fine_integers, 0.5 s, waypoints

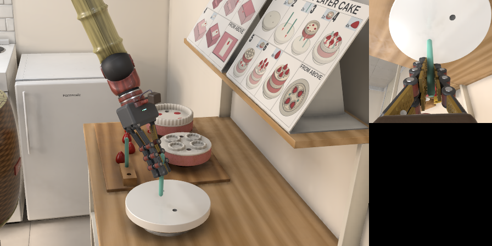R 594 -134 1043, 41 -37 -83, 68 73 0, 11. Base. Camera 550 -1205 1611, 8 92 -38, 100 -7 4
59388,-13372,104322,9436,24035,-2783,1087,0,0,0

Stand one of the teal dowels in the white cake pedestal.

59432,-13700,104342,9463,23982,-2870,704,5,-5,-2
